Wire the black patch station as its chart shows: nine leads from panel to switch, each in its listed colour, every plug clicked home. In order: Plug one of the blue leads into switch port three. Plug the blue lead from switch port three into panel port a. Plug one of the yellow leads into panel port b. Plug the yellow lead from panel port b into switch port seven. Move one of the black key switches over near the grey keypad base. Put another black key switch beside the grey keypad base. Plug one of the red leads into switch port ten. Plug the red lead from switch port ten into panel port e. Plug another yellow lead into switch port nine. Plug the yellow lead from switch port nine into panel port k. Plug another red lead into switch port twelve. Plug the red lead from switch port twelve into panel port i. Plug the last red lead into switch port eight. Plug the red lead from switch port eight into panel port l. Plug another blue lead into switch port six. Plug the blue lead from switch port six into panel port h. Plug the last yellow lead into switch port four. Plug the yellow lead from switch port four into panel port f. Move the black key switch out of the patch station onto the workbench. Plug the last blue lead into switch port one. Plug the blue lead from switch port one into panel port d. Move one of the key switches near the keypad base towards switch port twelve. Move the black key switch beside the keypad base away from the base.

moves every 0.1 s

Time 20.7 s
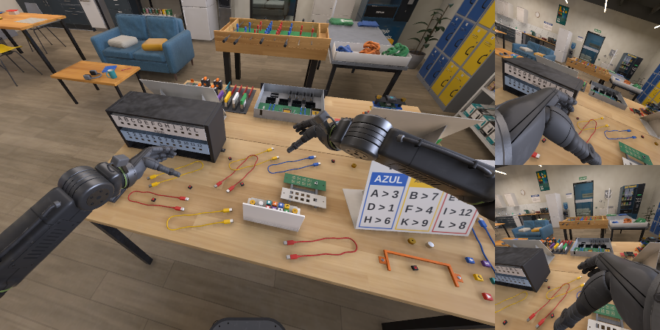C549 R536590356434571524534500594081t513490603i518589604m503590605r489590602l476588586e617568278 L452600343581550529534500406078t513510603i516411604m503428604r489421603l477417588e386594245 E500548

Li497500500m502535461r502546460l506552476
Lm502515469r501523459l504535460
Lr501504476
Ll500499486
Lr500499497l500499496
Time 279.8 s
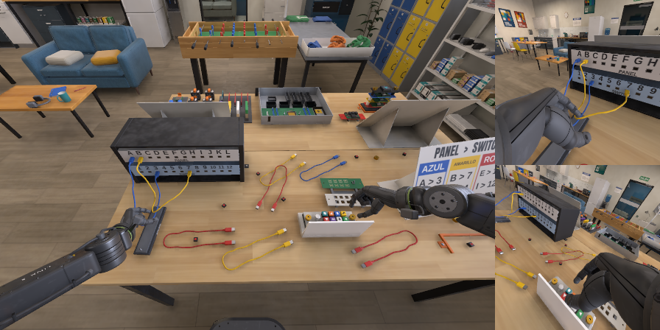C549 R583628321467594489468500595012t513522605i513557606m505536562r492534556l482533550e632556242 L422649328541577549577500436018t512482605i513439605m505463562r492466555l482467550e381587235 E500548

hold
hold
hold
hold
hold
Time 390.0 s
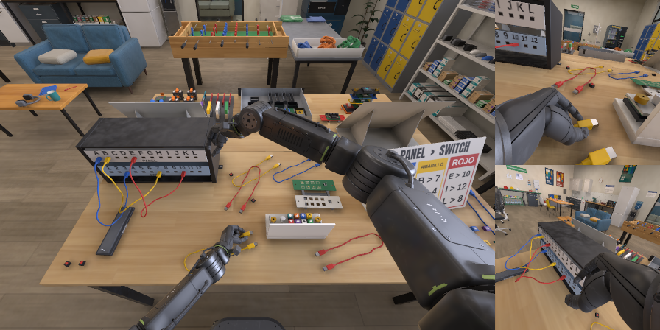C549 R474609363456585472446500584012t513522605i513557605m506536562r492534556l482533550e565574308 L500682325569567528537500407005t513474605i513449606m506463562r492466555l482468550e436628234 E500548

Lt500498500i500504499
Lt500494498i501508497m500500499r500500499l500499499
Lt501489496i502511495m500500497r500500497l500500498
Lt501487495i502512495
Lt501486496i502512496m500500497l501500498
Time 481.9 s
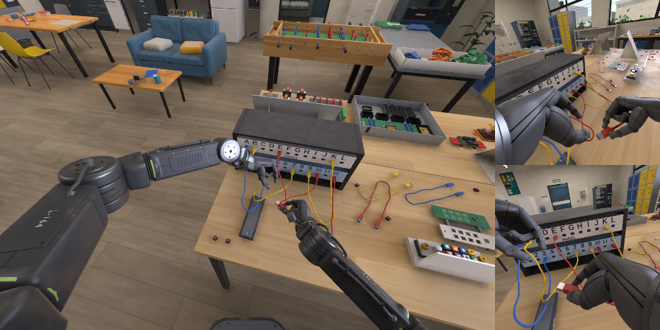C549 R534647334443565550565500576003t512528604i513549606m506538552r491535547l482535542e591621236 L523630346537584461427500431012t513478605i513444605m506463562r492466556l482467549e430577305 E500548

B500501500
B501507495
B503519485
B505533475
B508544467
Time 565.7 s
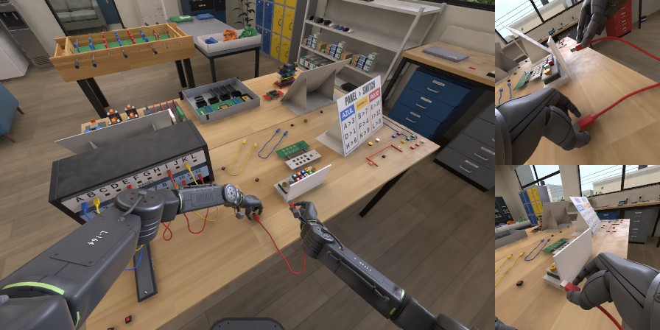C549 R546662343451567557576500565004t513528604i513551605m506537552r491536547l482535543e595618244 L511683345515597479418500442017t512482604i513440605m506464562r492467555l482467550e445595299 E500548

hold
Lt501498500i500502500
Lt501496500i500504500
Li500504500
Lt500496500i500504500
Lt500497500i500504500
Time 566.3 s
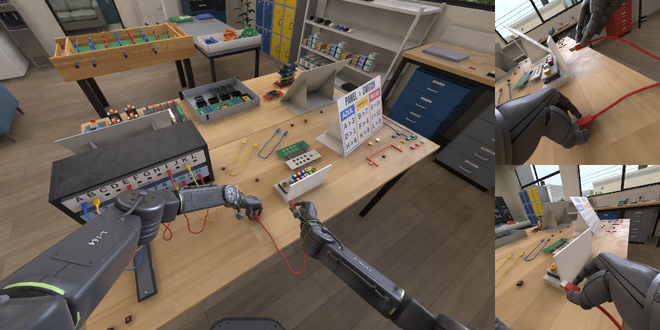C549 R546662343451567557576500565004t513528604i513551605m506537552r491536547l482535543e595618244 L511683344514597479418500442011t513478604i513444605m506464562r492467555l482467550e445595299 E500548

Lt500497500i500504500
Lt500497500i500505500
Lt499497500i500505500
Lt500497500i501505500
Lt500499500i500501500
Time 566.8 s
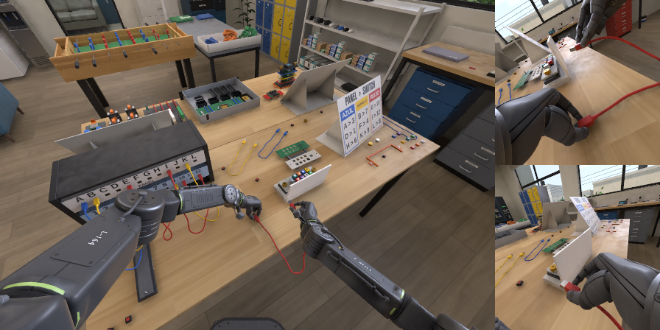C549 R546662343451567557576500565004t513528604i513551605m506537552r491536547l482535543e595618244 L511683344514597479418500442005t513474604i513450606m506464562r492467555l482467550e445595299 E500548

Lt501495499i501506498
Lt501489496i502512495m500500498r500500498l500500498
Lt502484494i503516493m500500497
Lr500500497
Lm500500497l501500498
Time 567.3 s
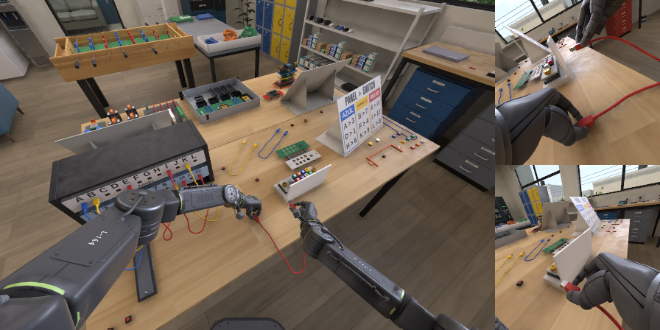C549 R546662343451567557576500565004t513528604i513551605m506537552r491536547l482535543e595618244 L511683344514597479418500442003t513473604i514452605m506464559r492467553l482467548e445595299 E500548

Lr500500498
Li502515494m500500497r500500498l501500498
hold
Lm500500497r500500498l500500498
hold
Lm500500498r500500498
hold
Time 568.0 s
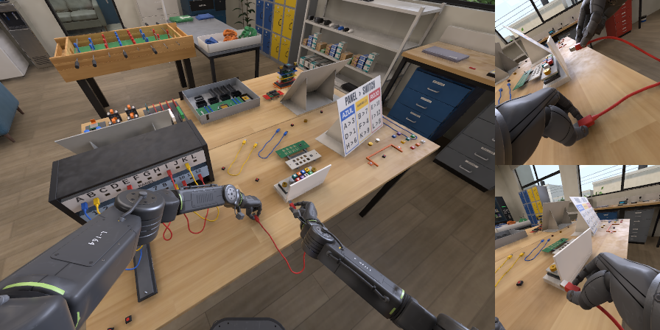C549 R546662343451567557576500565004t513528604i513551605m506537552r491536547l482535543e595618244 L511683344514597479418500442003t513473604i514451605m506463554r492467549l483467544e445595299 E500548

Le499509494
Lm500499499r499499499l500499499e497515489
Le497519486
Le499518486
Le501518485
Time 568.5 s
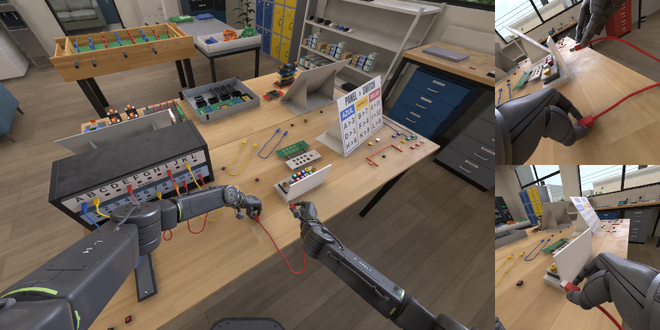C549 R546662343451567557576500565004t513528604i513551605m506537552r491536547l482535543e595618244 L511683344514597479418500443003t513473604i514451605m506462553r491466548l482466543e444601295 E500548

R502496498 L499498499r500499499l500499499e502516487
R510490496499502499500e510494500 L499496499
R519483493499505499500e516490498 L499491499
R527476490498507498500 L499486500
R534470488498509498500 L499480501
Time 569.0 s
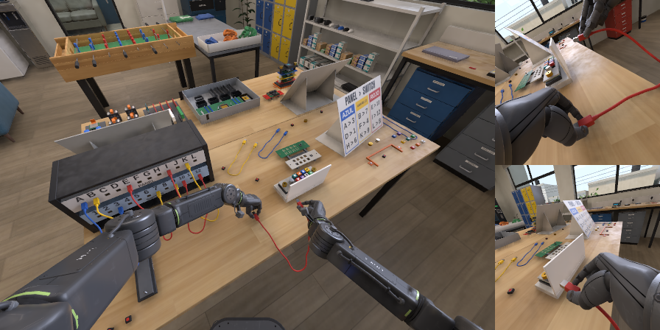C549 R554655340456568558580500560004t513528604i513551605m506537552r491536547l482535543e600615243 L511680345514597479418500442003t513473604i514451605m506462553r492465547l482465543e442604292 E500548

R540464485497510498500 L498474501
R545459484497511498500e532473490 L498468500499498499500
R546458483497512498500e533469492 L500463500497492497500
R544459484497512498500e531467493 L503458499494486495500
R540463486497511498500 L506452499493480493500
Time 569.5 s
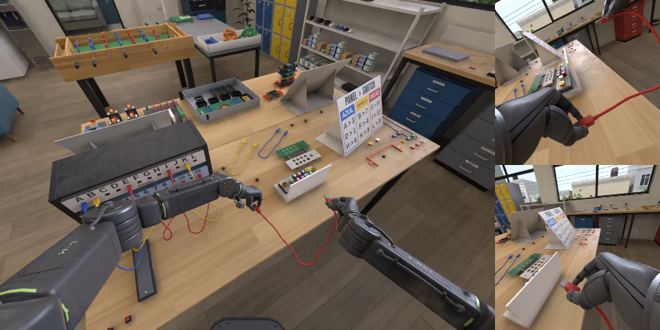C549 R573639334468572561589501546004t513528604i513551605m506537552r491536547l482535543e613603238 L511664345520595477425500434003t513473604i514451605m506462553r492465547l482465543e433599294 E500548

R536467488497509498500 L507446498492476492500
R531472489498508498500 L507441497492473490500t503485495r500499500
R524478491498506499500 L508438497492472488500
R513486494499504499500 L508437497493471487500
R505493497 L508437497494471487500
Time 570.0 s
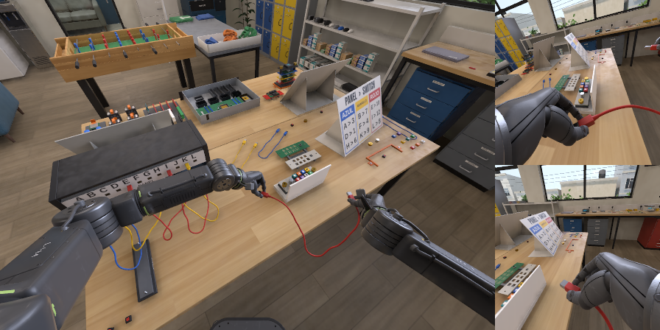C549 R585629330475574562593501537004t513528604i513551605m506537552r491536547l482535543e622592236 L516638345544588480458500409003t514473604i514451605m506462553r492465547l482465543e423595294 E500548

L507439497495472487500
L507444497496474487500
L506450497497477488500
L506455497498480490500e507505500
L505461497499482491500e509503502
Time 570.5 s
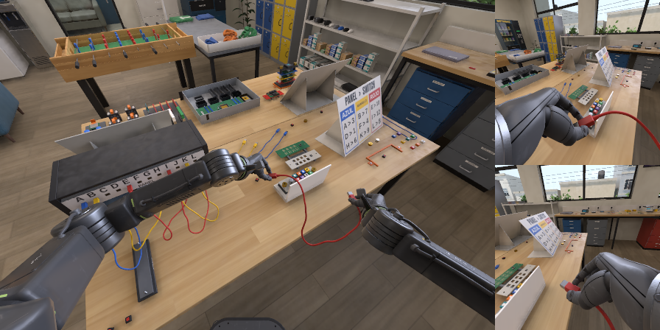C549 R585629331475574562593500537004t513528604i513551605m506537552r491536547l482535543e622591236 L520615345563578495493500400003t514473604i514451605m506462553r492465547l482465543e423598291 E500548

L504469497500485493500
L502481498500491495500
hold
hold
hold
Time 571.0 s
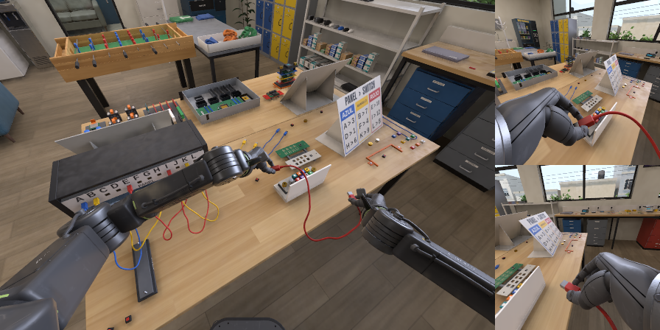C549 R585629331475574562593500537004t513528604i513551605m506537552r491536547l482535543e622592236 L521608345567574502503500400003t514473604i514451605m506462553r492465547l482465543e425598292 E500548

hold
hold
hold
R499499498
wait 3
B499502505
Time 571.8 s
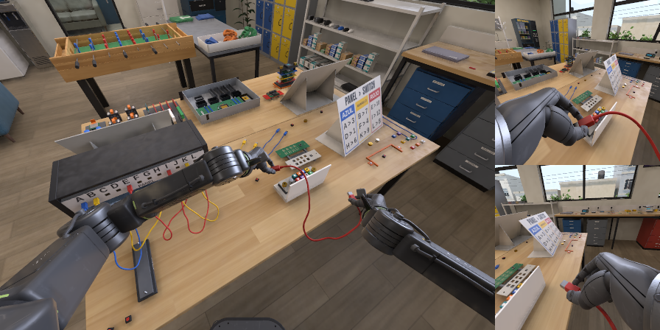C549 R585629330475574562593500537004t513528604i513551605m506537552r491536547l482535543e622591236 L521609345567574502503500400003t514473604i514451605m506462553r492465547l482465543e425598292 E500548

B498506514
B496512526
B493517537
B491522547
B489526556
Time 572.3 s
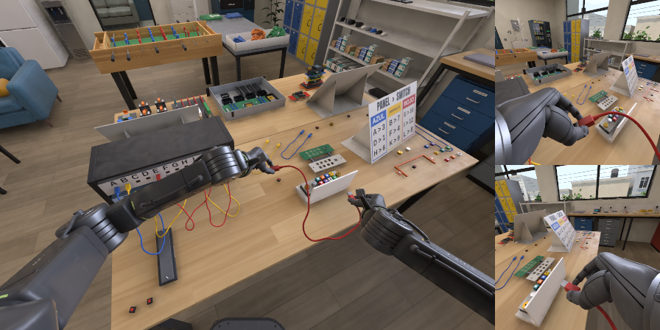C549 R584629330475574562593500537004t513528604i513551605m506537552r491536547l482535543e623592234 L520609344567574502503500400003t514473604i514451605m506462553r492465547l482465543e426598293 E500548

R498498498 B488530564
B486532571
B485534575
B485535578
B485535578
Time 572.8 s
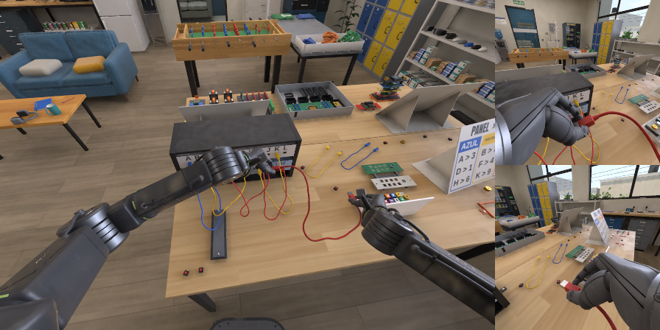C549 R585629330475574562593500537004t513528604i513551605m506537552r491536547l482535543e624591233 L521609344567574502503500400003t514473604i514451605m506462553r492465547l482465543e429598294 E500548

B484535577
B485534575
B486532570
B488529564
B490525556
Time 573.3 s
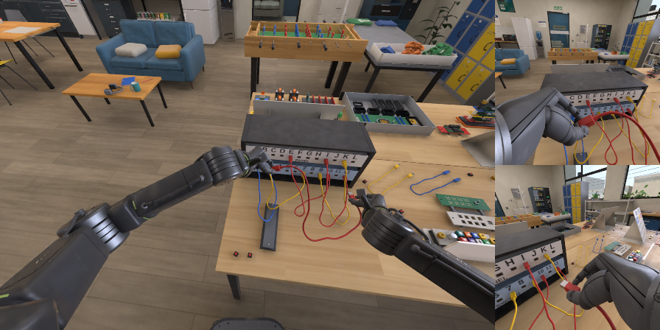C549 R585628330475575562593500537004t513528604i513551605m506537552r491536547l482535543e624591234 L521608344567574502503500400003t514473604i514451605m506462553r492465547l482465543e429598294 E500548

B491521547
B493517536
B496512525
B498506513
hold
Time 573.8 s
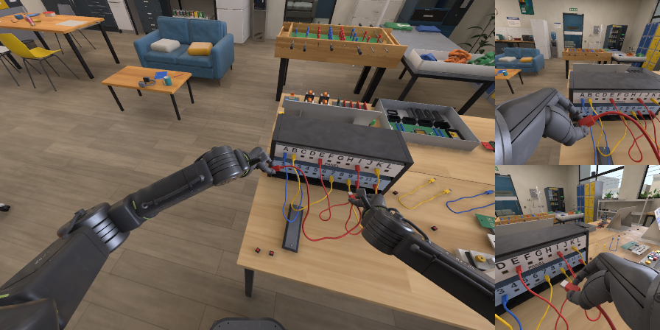C549 R585628330476575562593500537004t513528604i513551605m506537552r491536547l482535543e623592237 L521608345567574502503500400003t514473604i514451605m506462553r492465547l482465543e426598292 E500548

hold
hold
hold
hold
hold
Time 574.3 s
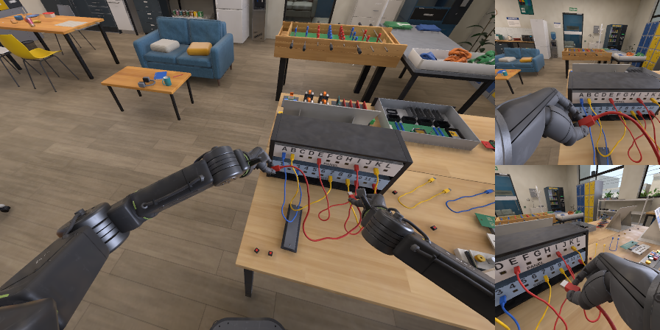C549 R585629330475574562593500537004t513528604i513551605m506537552r491536547l482535543e622592236 L521609345567574502503500400003t514473604i514451605m506462553r492465547l482465543e425598292 E500548

R500505505500502500500
R504513512501505500500
R507521521501508500500
R509527526502510500500
R511534533502512500500
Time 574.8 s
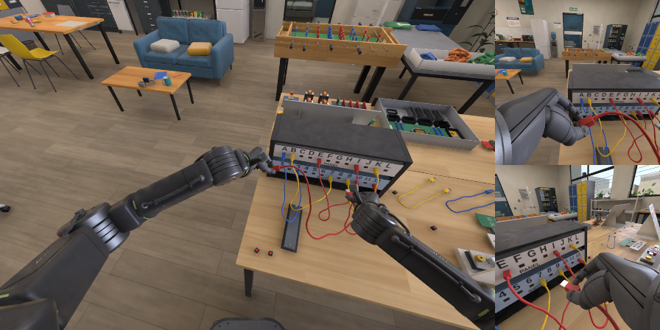C549 R588636338481573565596500528004t513528604i513551605m506537552r491536547l482535543e616600239 L521609345567574502503500400003t514473604i514451605m506462553r492465547l482465543e425598292 E500548

R512539538502513500500e466534526
R513541541502514500500e463531532
R513541541503514500500e462526535
R512538539502512500500e464520535
R510533535502510500500e467514534
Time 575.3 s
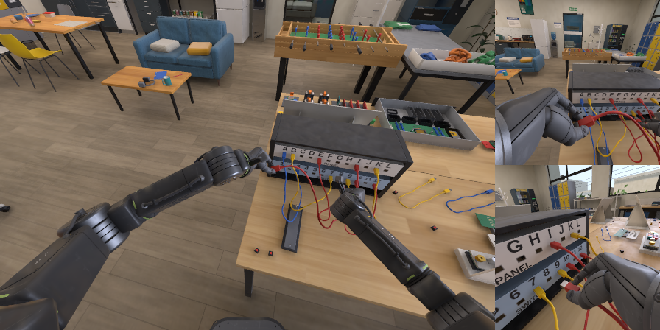C549 R594654356494571570600500508004t513528604i513551605m506537552r491536547l482535543e601612252 L521608344567574502503500400003t514473604i514451605m506462553r492465547l482465543e425598292 E500548

R508526530501507500500
R507520526
R506514521
R504510516
R502506509
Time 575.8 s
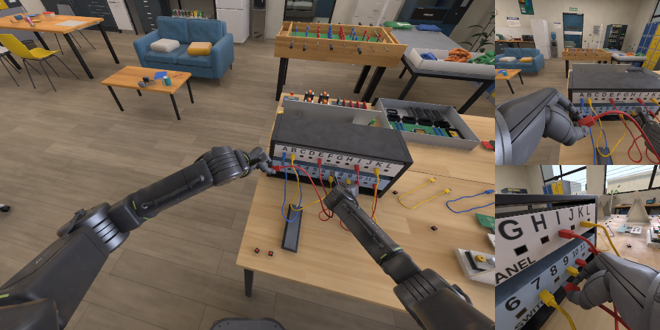C549 R597662367497571570600500504004t513528604i513551605m506537552r491536547l482535543e592614263 L521608344567574502503500400003t514473604i514451605m506462553r492465547l482465543e425598291 E500548

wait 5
R500499499
hold
R501499499
hold
hold
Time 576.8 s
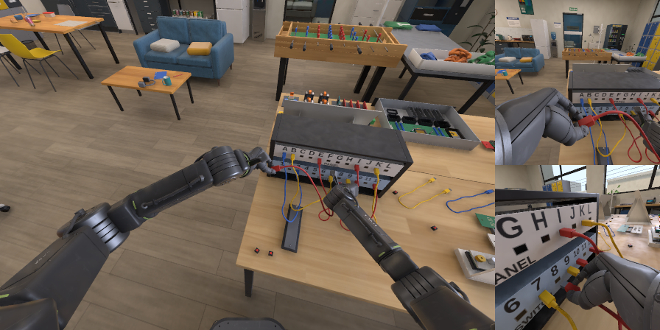C549 R598663368497571570600500504004t513528604i513551605m506537552r491536547l482535543e591614264 L521608344567574502503500400003t514473604i514451605m506462553r492465547l482465543e425598292 E500548

hold
R500500502501502500500
R501500505502503500500
R501500507502503500500
R502499508
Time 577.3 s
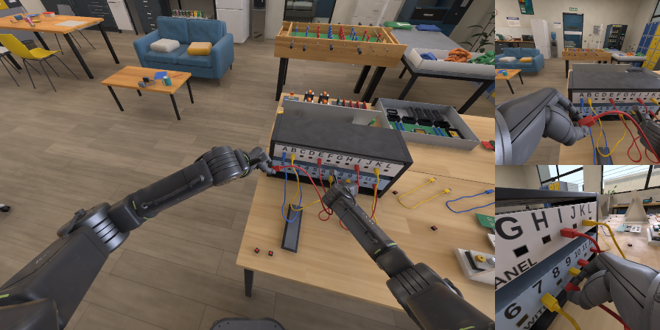C549 R599663370500570572600500501004t513528604i513551605m506537552r491536547l482535543e589614266 L521608344567574502503500400003t514473604i514451605m506462553r492465547l482465543e425598292 E500548

R501499506 Lt504485495
R501499504
R500498503
R500498503
R500499503 Lt500485495
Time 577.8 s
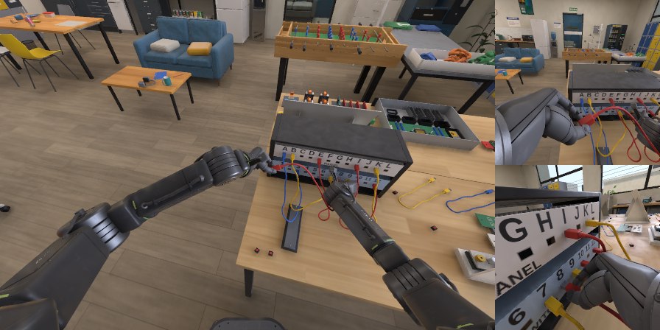C549 R599663372500569572600500500003t513528604i513551605m506537552r491536547l482535543e588614268 L521608344567574502503500400003t516473604i514451605m506462553r492465547l482465543e425598292 E500548

R500500503
hold
hold
hold
R500500502t502517493i503483493m500500501
Rt502523490i504477490
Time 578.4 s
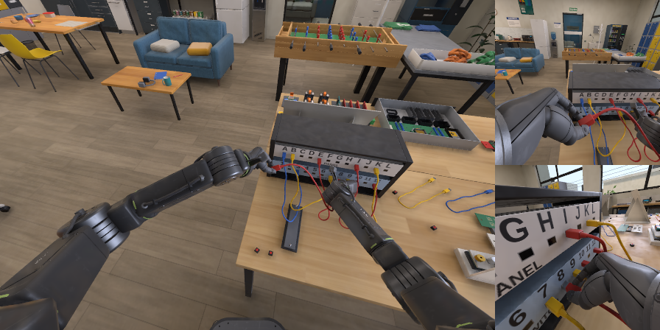C549 R599663373500569572600500500003t513528604i513550605m506537553r491536547l482535543e587614269 L521608345567574502503500400003t515473604i514451605m506462553r492465547l482465543e425598292 E500548

R499500503i504477489
R499499504t503523490
R499499505m500500499
R498500505
R498500505
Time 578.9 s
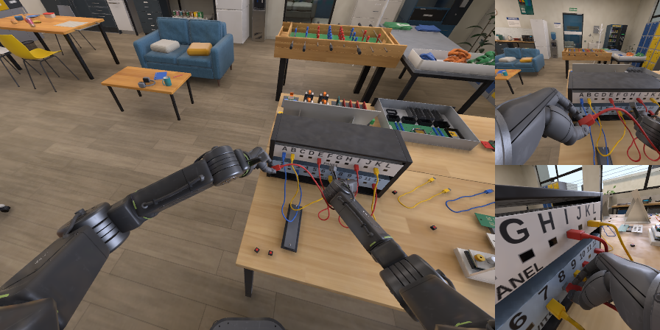C549 R599663374500570572600500500002t512529604i514550605m506537553r491536547l482535543e587614271 L521608345567574502503500400003t515473604i514451605m506462553r492465547l482465543e425598292 E500548

R498500504
R498499504
Lt500485495
hold
hold
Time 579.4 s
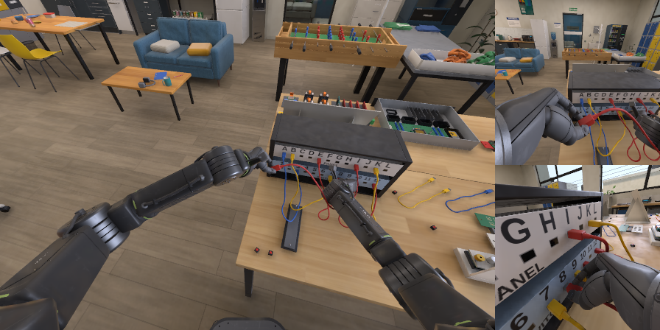C549 R599663374500570572600500500002t512530603i514551605m506537552r491536547l482535543e586613271 L521608345567574502503500400003t515473604i514451605m506462553r492465547l482465543e425598293 E500548

hold
hold
Rt503516494i503482493
R498500502t502512496i502486495
Rt501508498i500489497
Rt501506499i499491498
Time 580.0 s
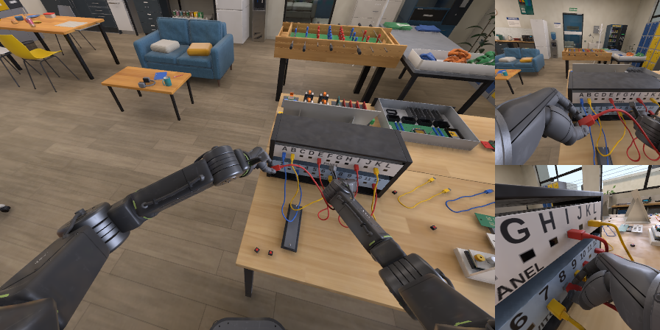C549 R599663374500570572600500500003t512529604i514551605m506537552r491536547l482535543e586614271 L521608345567574502503500400003t515473604i514451605m506462553r492465547l482465543e425598292 E500548

R497500502t501505499i500493498m499500501r500500501l500500501
R498500501t501505499i501494498m499500502l501499502
R498500500t501504499i501495499m500500503r500499502
Rm500500504r500499503l501499502
Rt501503499i501496499r500499503l500499502
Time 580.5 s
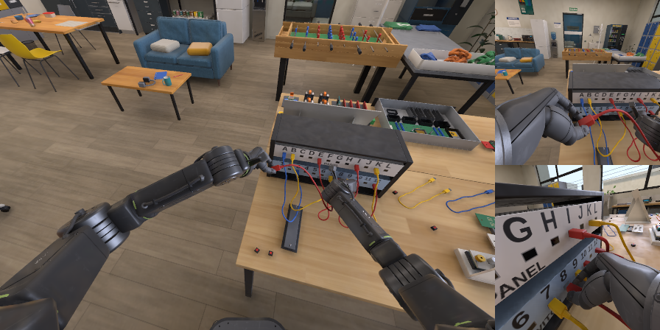C549 R599663374500570572600500500004t512528604i513552606m506537555r491535549l482534545e587614270 L521608345567574502503500400003t515473604i514451605m506462553r492465547l482465543e425598292 E500548

R499499499m500500503l500499502
Rm500499503r500500502l500499502
Rt500503500i500496499
Rr500500502 Lt500485495
Rt500502500m500500501l501500501
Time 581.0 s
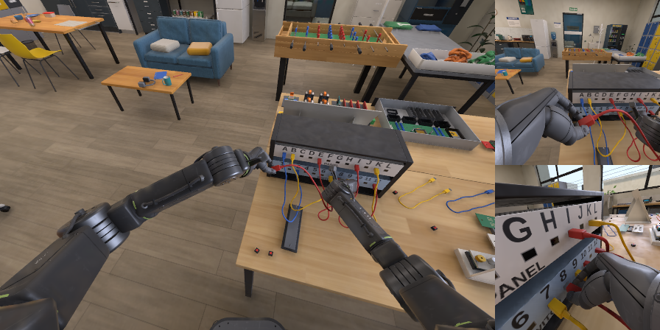C549 R599663373500569572600500500004t513527605i513552606m506536559r491535552l482533547e587614270 L521608344567574502503500400003t514473604i514451605m506462553r492465547l482465543e425598292 E500548

hold
R498500498
R498500497501500500500
R498500496501501500500
R498501493502501500500m500500501
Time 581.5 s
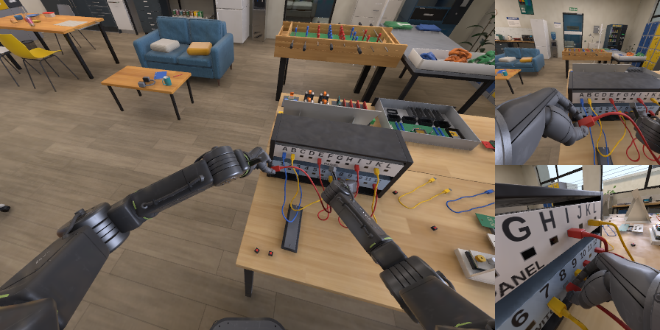C549 R599663373500569572600500500004t513527605i513552606m506536560r491535553l482533548e587614269 L521608344567574502503500400003t513473604i514451605m506462553r492465547l482465543e425598291 E500548

R497501491503502500500
R497502488504502500500
R497501488505502500500
R497502488505502500500e502503492
R497502489505502500500
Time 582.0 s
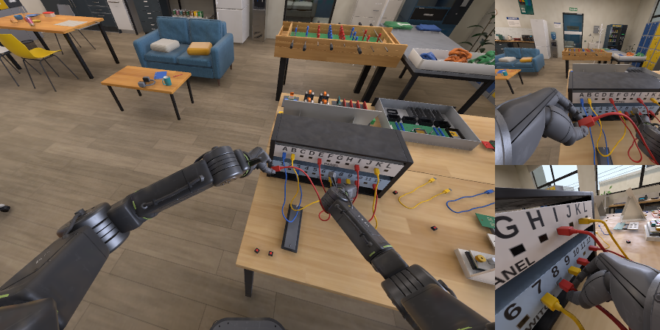C549 R598664369502565576600500497003t513528605i513550605m506536561r491535553l482533548e587616265 L521608344567574502503500400003t513473604i514451605m506462553r492465547l482465543e425598291 E500548

R498501492i500498500
hold
hold
Rt500502500i500499500
Ri500498500m500500502r500499502l500500502
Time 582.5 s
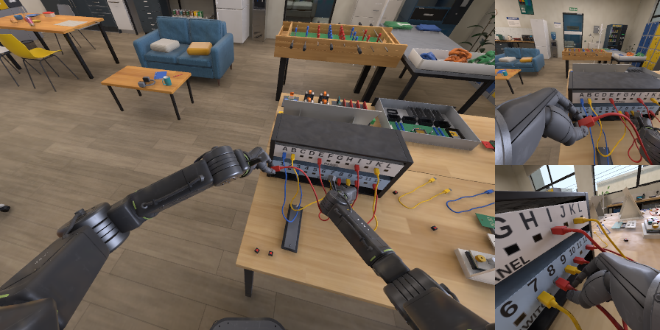C549 R598664367503563578600500496001t513529605i513548605m506536561r491535553l482533548e588616263 L521608344567574502503500400003t513473604i514451605m506462553r492465547l482465543e425598291 E500548

Rt500505500i501495500
R499499499501500500500t500506500 Lt503485495
R499500499503501500500t500503500i500498500
R499500500505502500500t501508498i501492498m500500499l500500499
R500500502505502499500t501513496i502487496m500500497r500500498l500500498
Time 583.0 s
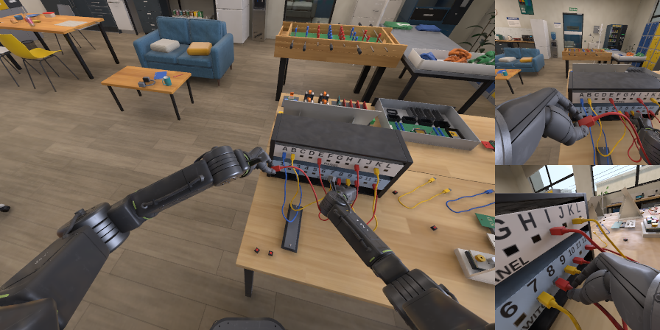C549 R598664367504560580600500495000t512531605i513547606m506536562r492534555l482533550e587617264 L521608344567574502503500400003t514473604i514451605m506462553r492465547l482465543e425598292 E500548

R500500504504502499500t502516494i503484494
R501500507i503484494m500500497r500500497l501500498
R501499510502501500500t502517494m500500497l501501498
R501499512r500500498
R501499513m500500497r500500498l500500498
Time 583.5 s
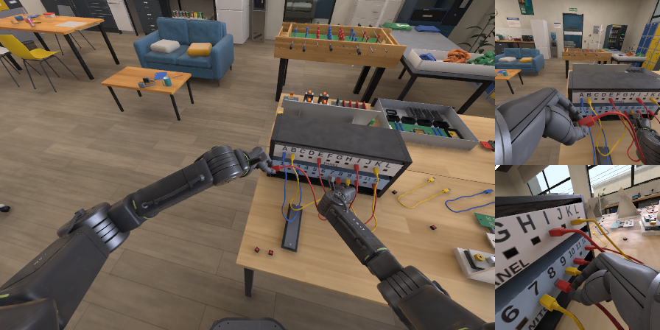C548 R598664370506557582600500493000t510530605i514545606m506536558r492534552l482534547e585617267 L521608345567574502503500400003t514473604i514451605m506462553r492465547l482465543e425598293 E500548

R500500514
R500500516m500500497r500500498l500500498
R500500518
R500501518r500501498l500501498
R500501517m500501499
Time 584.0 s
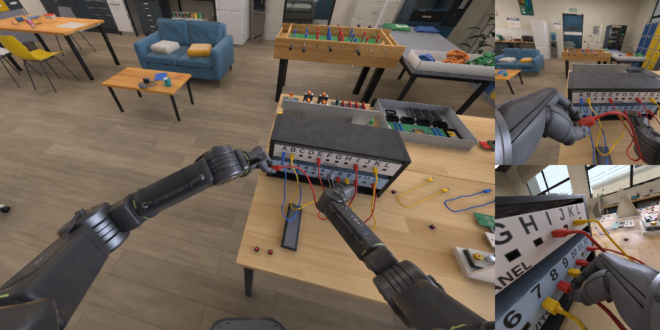C548 R599664372507557582600500492000t510530605i514545606m506536554r492534549l482534544e584616270 L521608346567574503503501400003t514473604i514451605m506462553r492465547l482465543e425598294 E500548

hold
hold
Rm500501499r500501499l500501499
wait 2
R498501511 L504508507500505502500
R498501506 L509515508500510505500
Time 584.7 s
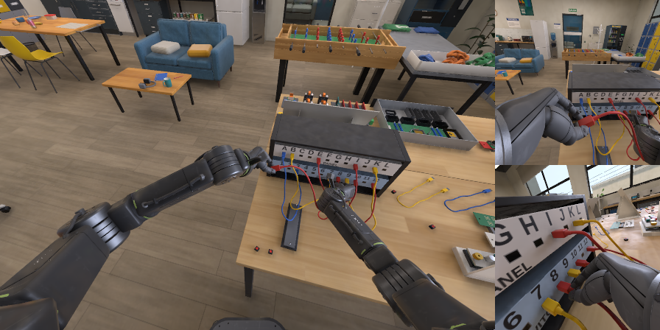C548 R599664373507557582600500492000t510530605i514545606m506538553r492535547l482535543e584616271 L521608346566575502502501400003t514473604i514451605m506462553r492465547l482465543e425598295 E500548

R498501502 L515523509500515508500
R497501499t504516495i503485494r500501500 L519527507500519510500
R497501499t504511497i502491497m500499502r500500501l500500501 L523531506502523512500
R497500499t503500499i500502499m500498506r500499503l501498504 L525534504503526513500
R497498497t502492499i499509499m500500507r500499505l500499505 L525534503505526514500
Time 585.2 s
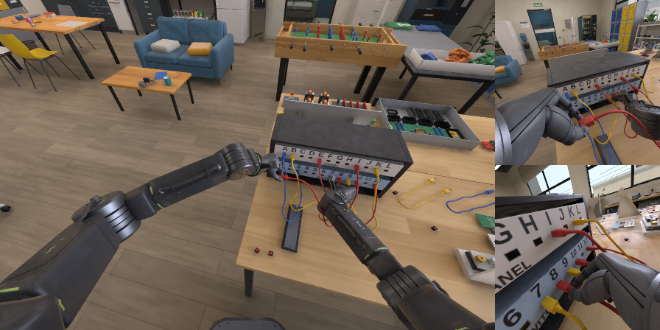C549 R598664369506557582600500492000t511531605i514547606m506537555r492535549l482535544e585617265 L530621346552584485472500404003t514473604i514451605m506462553r492465547l482465543e432594298 E500548

R498495495t502491499i499510498m500500507r500499504l501498505 L524532503506525513500
R498492489t500492500i499509499 L521528503506522511500
R499488483t500496500i500505500r500500502l501499502e513499486 L518524501505519509500
R498484477t500499500i500501500e514501480 L515520500505516507500
R497480472i500499500r500500502l500500501e509505472 L512515500505513505500
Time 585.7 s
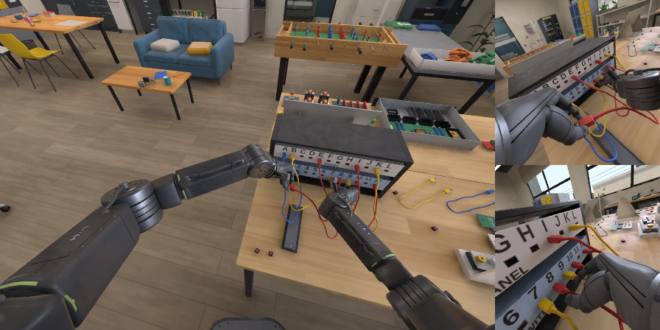C549 R598660364506557582600500493012t513522604i513557605m506537562r492534554l482533549e589617259 L538634347531593478442500418003t514473604i514451605m506462553r492465547l482465543e444590302 E500548

R496477467e502510464 L507510500503508503500
R494474464500498500500t500496500i500503500e499510460
R483473468500491500500r500500501e504505462
R469473475499483499500e513498469
R456472479498476499500e521492476
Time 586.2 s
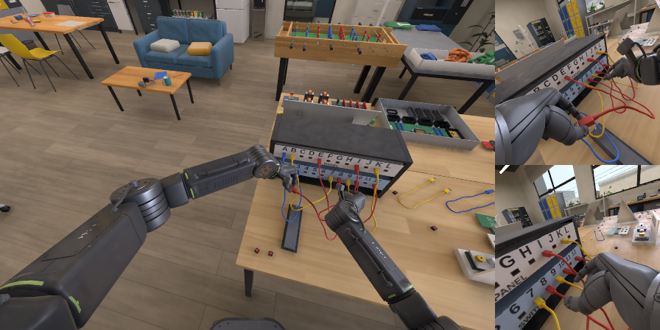C549 R592650351498558582600500502017t513519604i513559605m506537562r492534555l482533550e592620243 L540637347527594478437500423003t514473604i514451605m506462553r492465547l482465543e448590302 E500548

R449471480498472499500e526487481
R446470480498469499500e527483485
R445469480498469499500e527481491
R448471481498470499500e525481497
R452473483498473500500e522482502
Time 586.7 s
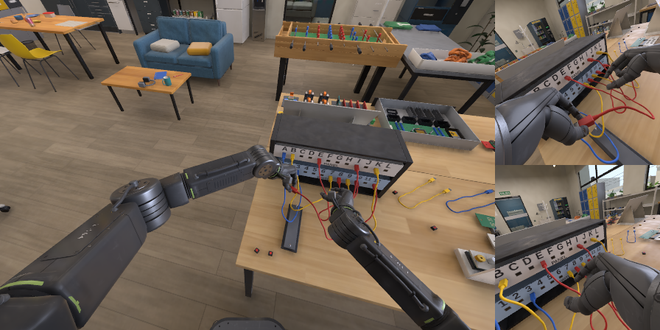C549 R569637343466561572590499543017t513518604i513560605m506537562r492534555l482533550e603613237 L540637347527594478437500423003t514473604i514451605m506462553r492465547l482465543e448590302 E500548

R458477486498476500500e518484505
R464480488499480500500e515486507
R470483489499483499500
R475486491500486499500
R484491494500490500500
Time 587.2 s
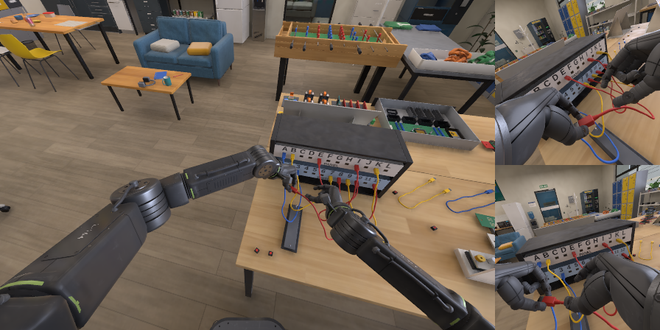C549 R553629337448563557574500568017t513518604i513560605m506537562r492534555l482533550e609608239 L540637347527594478437500423003t514473604i514451605m506462553r492465547l482465543e448590302 E500548

R491495497500495500500
hold
hold
hold
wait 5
R492505505497499497500
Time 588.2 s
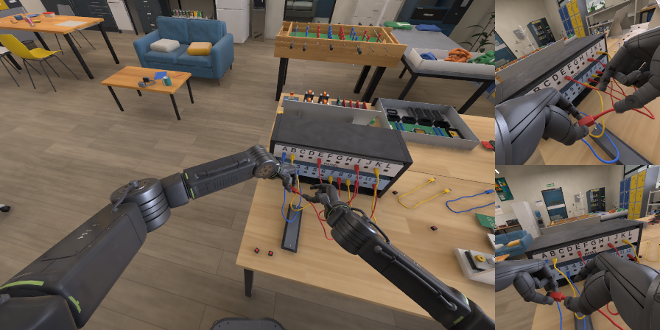C549 R551628336445563555571500571017t513518604i513560605m506537562r492534555l482533550e609607240 L540637347527594478437500423003t514473604i514451605m506462553r492465547l482465543e448590302 E500548

R486510512495498495500
R481515518493497493500
R480516518494497493500
R484516514495498495500
R489513508
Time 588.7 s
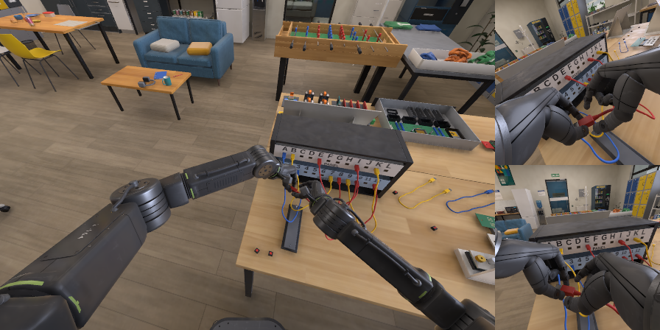C549 R545635343449572547568500573017t513518604i513560605m506537562r492534555l482533550e602612249 L540637347527594478437500423003t514473604i514451605m506462553r492465547l482465543e448590302 E500548

R494508503
hold
hold
Rt500502500i500499500
Rt500505500i500497500
